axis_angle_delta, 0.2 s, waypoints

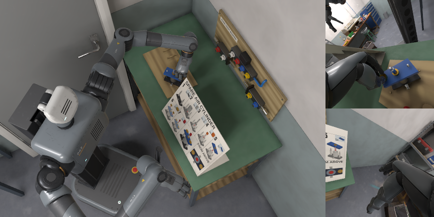R 503 -3 296, 0 0 -100, 100 0 0, 96, tips 17 -13 122, 29 106 124, 6 107 125, -18 107 121. L 278 595 115, 1 1 -100, -8 100 1, 6, tips 19 -36 122, 25 -58 123, 6 -58 123, -13 -42 57. Camera 621 -265 1745, -20 35 -91, 91 41 -4

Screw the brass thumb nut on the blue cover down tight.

right position: 0.1 -0.1 -0.1; rotation: -0.32 0.89 0.32 0.1
left position: -0.1 0.1 -1.7; rotation: 0.00 0.02 -1.00 28.7; gripper: 0.0; thumb: 0.0 -1.6 -0.6; index: -0.1 0.7 -0.2; middle: 0.0 0.7 -0.3; ring: 0.0 0.0 0.0
